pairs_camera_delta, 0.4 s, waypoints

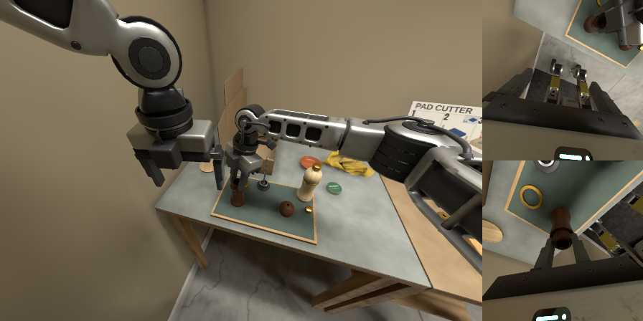R -12 68 504, -17 81 57, 59 54 -60, 33. L -101 40 312, 0 74 67, 100 5 -5, 110. Base. Camera 508, 0 -74 -67

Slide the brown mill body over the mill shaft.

R: position x=+6 y=-47 z=-37 grip=-33 | base forward=+0 left=+0 turn_left=+0.0
